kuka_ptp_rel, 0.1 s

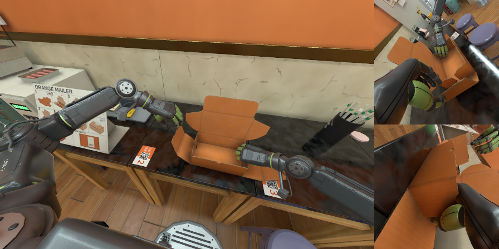R joints 48 62 -71 109 91 -24 -71, 473 -157 19, 56 16 -81, -2 98 19, 0, tips 15 39 124, 21 52 124, 4 52 125, -13 52 122, -30 54 110. L joints 67 60 -59 104 114 -63 -56, 454 167 171, 18 -22 -96, 0 97 -23, 24, tips 15 -26 125, 21 -63 126, 4 -66 126, -13 -66 122, -28 -65 109. Torso joints 337. Base. Camera 100 20 550, 70 17 -70, 23 -97 0

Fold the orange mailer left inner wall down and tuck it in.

L: PTP_REL {A1 -1.58, A2 1.13, A3 0.79, A4 -0.22, A5 1.44, A6 1.14, A7 -1.89}
L: GRIP(14.6)
L: SET_index({index_x 0.0, index_y 1.6, index_z 0.1})
